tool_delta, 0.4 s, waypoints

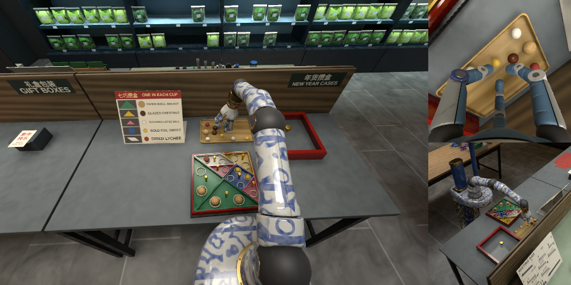R 50 668 687, -25 97 2, -40 -12 91, 27, tips 0 -21 146, 18 11 147, -19 11 147. Base. Camera 750, 0 76 65, 100 0 0

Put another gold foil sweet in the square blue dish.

R491495560500500500501t500500500i501500500m500500500 B500500500
